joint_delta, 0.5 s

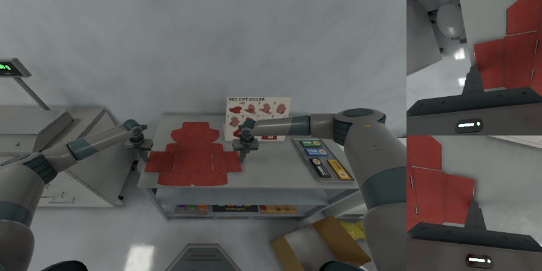R joints 83 34 -114 91 80 -65 61, 616 -233 23, 0 -6 -100, 0 -100 6, 0. L joints 58 47 -75 90 66 -84 41, 616 353 23, 0 6 -100, -1 -100 -6, 0. Torso joints 789. Base. Head 0 45. Camera 138 1 716, 70 0 -71, 0 -100 0

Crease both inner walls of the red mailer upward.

R533493512528523473520501 L526496513537519456530501 B500500500 E501500
